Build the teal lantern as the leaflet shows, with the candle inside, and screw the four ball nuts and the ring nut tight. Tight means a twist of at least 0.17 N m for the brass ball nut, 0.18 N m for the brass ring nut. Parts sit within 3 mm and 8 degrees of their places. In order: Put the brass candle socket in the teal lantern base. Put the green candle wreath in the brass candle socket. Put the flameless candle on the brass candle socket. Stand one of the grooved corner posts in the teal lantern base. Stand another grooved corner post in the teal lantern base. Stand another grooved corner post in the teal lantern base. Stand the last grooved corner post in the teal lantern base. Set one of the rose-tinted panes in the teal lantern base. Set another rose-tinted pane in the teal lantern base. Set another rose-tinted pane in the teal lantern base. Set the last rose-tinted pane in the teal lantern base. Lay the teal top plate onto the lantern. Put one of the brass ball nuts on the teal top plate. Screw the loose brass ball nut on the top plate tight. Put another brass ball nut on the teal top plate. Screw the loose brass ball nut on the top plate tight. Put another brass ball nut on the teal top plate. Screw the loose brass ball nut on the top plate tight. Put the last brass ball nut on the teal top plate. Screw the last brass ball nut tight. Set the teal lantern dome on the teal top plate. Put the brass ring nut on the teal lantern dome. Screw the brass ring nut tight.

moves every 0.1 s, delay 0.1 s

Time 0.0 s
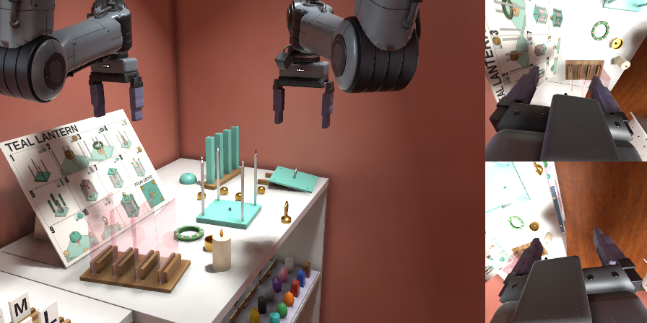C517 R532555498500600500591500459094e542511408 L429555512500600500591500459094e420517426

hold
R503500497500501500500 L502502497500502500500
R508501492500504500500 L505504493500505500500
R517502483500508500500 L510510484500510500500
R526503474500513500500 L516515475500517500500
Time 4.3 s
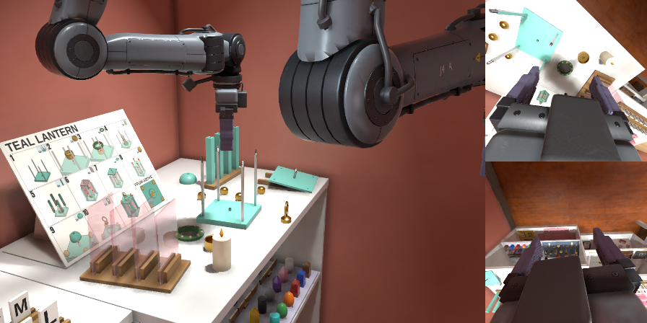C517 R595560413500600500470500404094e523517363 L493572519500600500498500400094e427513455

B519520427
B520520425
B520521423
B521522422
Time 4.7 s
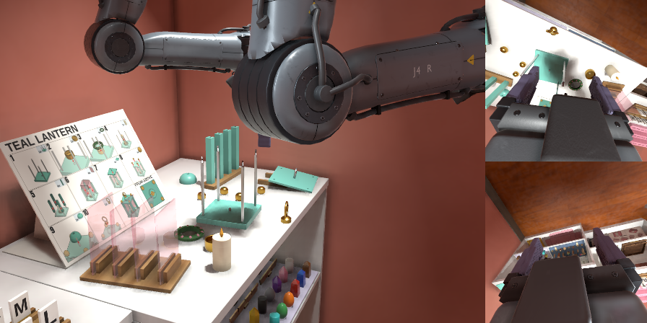C517 R593560399500600500449500414094e511517367 L519572526500600500475500403094e439513478

B522522420
B522522419
B522522417
B522522416
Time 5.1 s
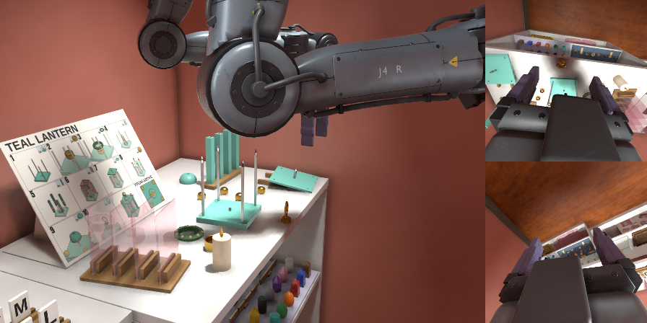C517 R587560385500600500429500429094e500517374 L547572526500600500452500413094e458513500

B522523416
B523523416
B523523416
B523523415
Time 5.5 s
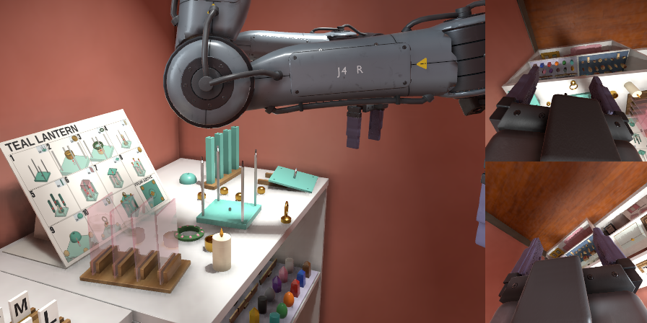C517 R577560372500600500413500450094e491517385 L575572519500600500430500428094e482513517

B522522415
B522522416
B522522418
B522523419
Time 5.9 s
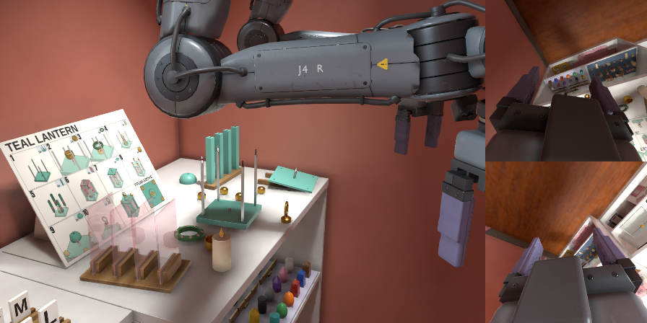C517 R564560362500600500403500475094e484517397 L601572504500600500414500449094e511513526

B521522419
B521521421
B521521423
B520521425
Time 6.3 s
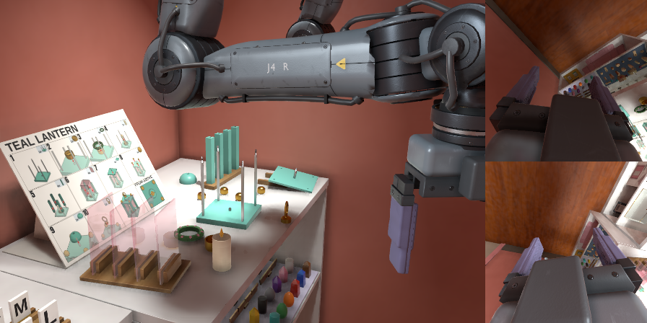C517 R552560357500600500400500496094e481517410 L619572488500600500405500469094e539513529

B519520427
B518519429
B518518432
B517518436
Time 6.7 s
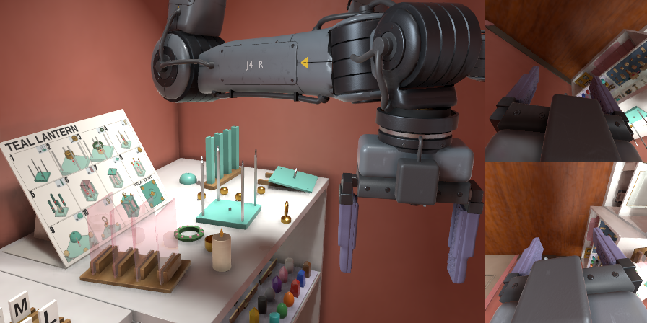C517 R537560354500600500402500522094e481517422 L634572464500600500400500494094e565513525

B516517438
B515516441
B515516444
B514515448
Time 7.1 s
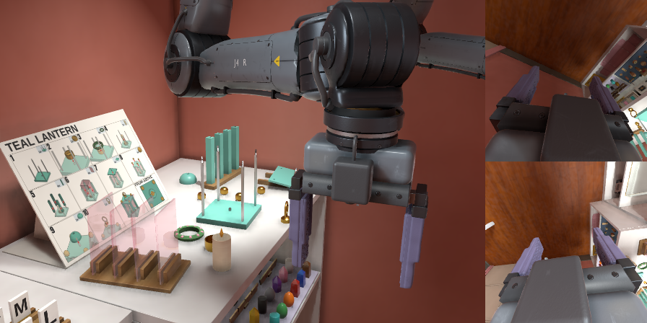C517 R526560355500600500408500538094e483517432 L641572446500600500401500511094e585513516

B513514452
B511512456
B510511459
B509510463
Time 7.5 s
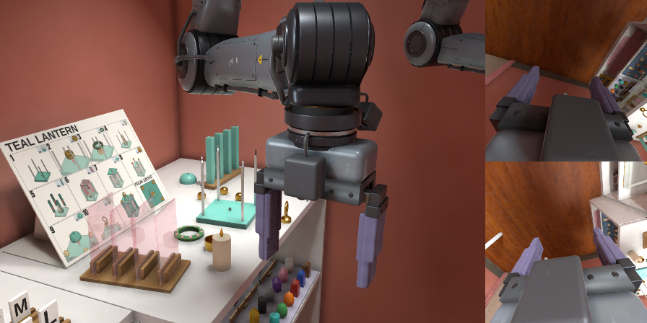C517 R516560357500600500415500553094e487517440 L645571427500600500404500528094e600513507

B509509467
B508508471
B506507476
B504506480
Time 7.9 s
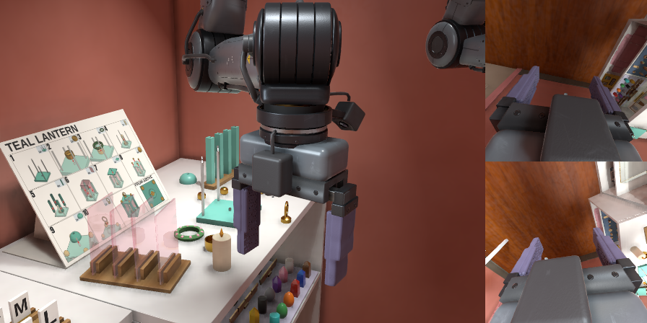C517 R511560358500600500421500561094e489517444 L645571416500600500407500537094e610513500

B504505485
B503503489
B502502493
hold
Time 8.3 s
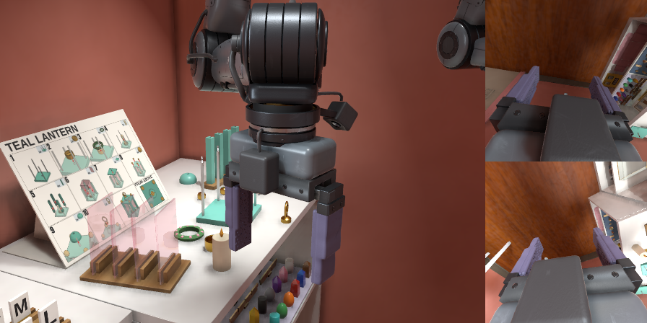C517 R508560359500600500423500564094e491517446 L646571412500600500409500541094e614513496

B500500497
B499498493
B499497488
B499497484
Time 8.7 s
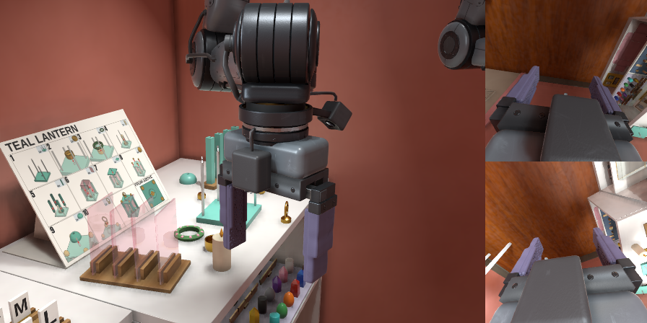C517 R506560361500600500425500566094e491517447 L644571410500600500409500542094e614513495

B499497479
B499496474
B499494470
B498493466
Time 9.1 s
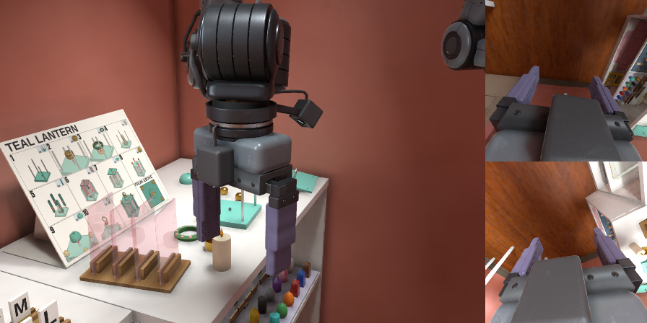C517 R497560365500600500430500571094e488517452 L638571404500600500413500549094e614513491

B498493462
B498492458
B498491454
B497491449
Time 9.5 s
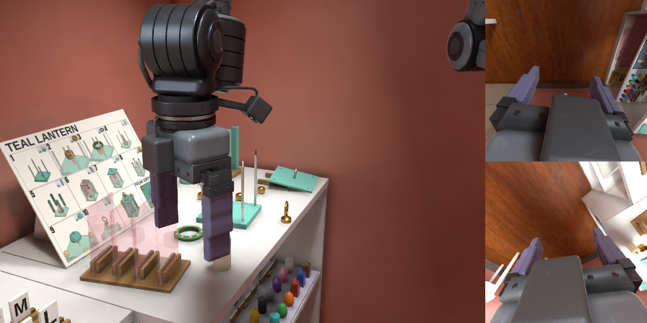C517 R482560373500600500439500579094e484517461 L627571395500600500419500559094e614513485

B497490446
B497490443
B497489439
B496488436
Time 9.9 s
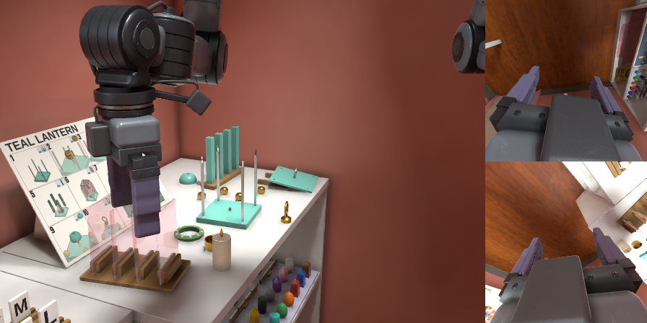C517 R463560388500600500454500589094e480517473 L609571385500600500431500572094e612513476

B496487433
B496487431
B496487428
B496487426
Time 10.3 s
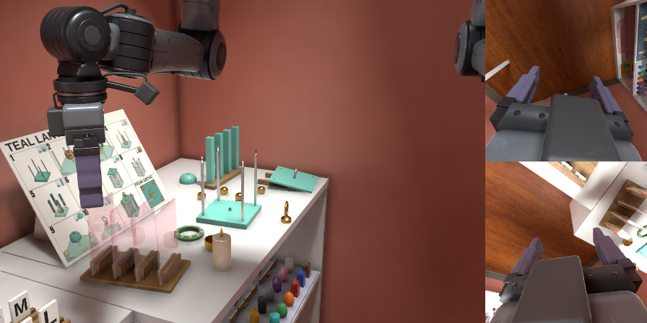C517 R443560411500600500473500596094e478517490 L586572377500600500448500585094e608513465

B496486423
B496486421
B495485421
B495485419
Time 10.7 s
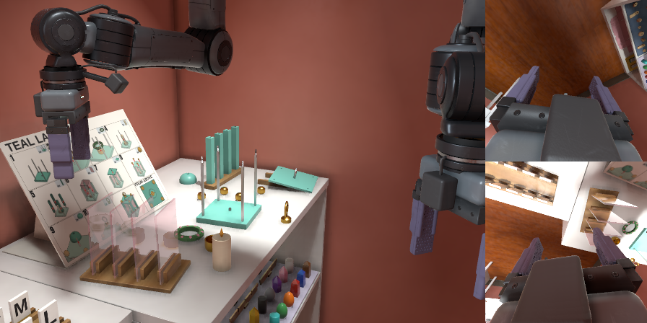C517 R427560441500600500497500600094e480517510 L557572373500600500470500595094e600513454

B495485418
B495485416
B495485416
B495485416
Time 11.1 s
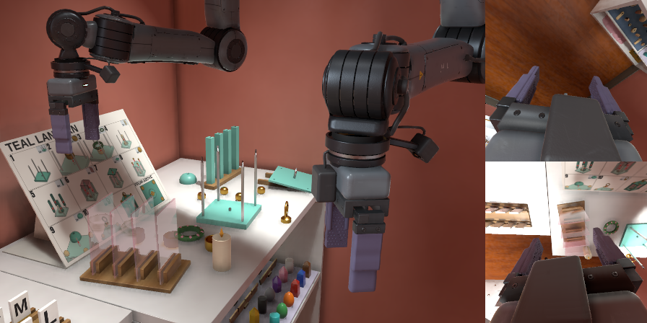C517 R420560472500600500520500598094e488517529 L531571377500600500492500600094e590513445

B495484415
B495484416
B495485416
B496485417
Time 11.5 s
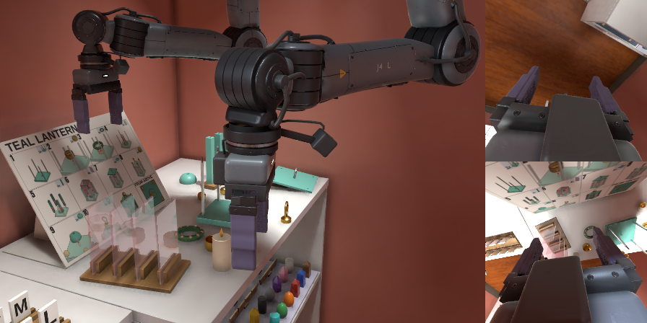C517 R420560514500600500548500588094e500517547 L499572391500600500521500598094e577513439

B496485418
B495485419
B495485420
B496486422
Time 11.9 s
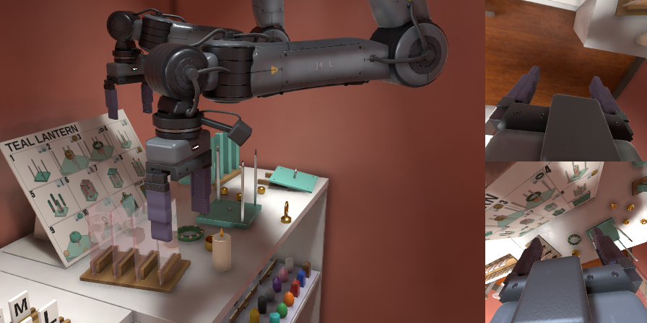C517 R431560549500600500568500573094e516517560 L475572409500600500546500589094e563513436

B496486424
B496486426
B496487428
B496488431
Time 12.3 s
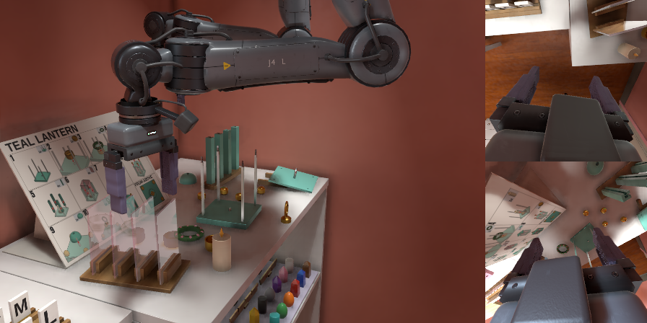C517 R448560577500600500584500555094e534517568 L458572431500600500565500576094e549513437

B496488434
B496488436
B497489439
B497489443
